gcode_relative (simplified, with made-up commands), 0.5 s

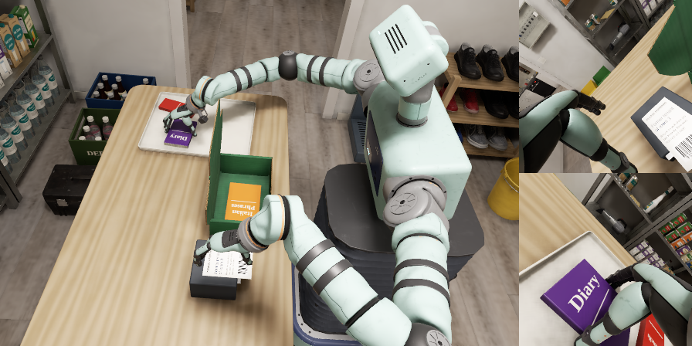R 667 -273 17, 0 0 -100, 99 -11 0, 81, tips 12 -9 104, 17 86 105, 4 84 105. L 471 304 203, 0 0 -100, -100 0 0, 81, tips 13 10 103, 18 -89 104, 3 -90 105. Base. Camera 444 709 919, -4 -67 -74, -100 -3 8

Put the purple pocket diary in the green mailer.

T1 G91 G1 X0.2 Y0.3 Z1.0 A0.0 B0.0 C0.0 S61.1
T1 M100 (thumb) 1.0 23.3 2.6
T1 M100 (index) -0.1 -11.9 1.6
T1 M100 (middle) 0.0 -6.5 0.6
